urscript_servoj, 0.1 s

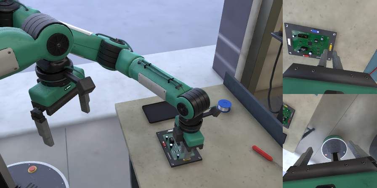R joints 108 17 -94 89 -73 92 -108, 578 -2 1124, 0 0 -100, 0 -100 0, 110. L joints 70 22 -63 49 63 -92 -113, 780 259 866, -1 1 -100, 71 -71 -1, 16. Torso joints 639. Camera 936 -293 1532, -40 69 -61, 87 49 -1
servoj([1.8895, 0.2977, -1.6416, 1.5607, -1.2698, 1.5982, -1.8855]) # right
rq_move(0) # right
servoj([1.2169, 0.3804, -1.0946, 0.8582, 1.0985, -1.6052, -1.9643]) # left
rq_move(217) # left
set_torso([0.639])

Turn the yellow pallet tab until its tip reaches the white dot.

servoj([1.2318, 0.3836, -1.0882, 0.8718, 1.1027, -1.6296, -1.9575]) # left
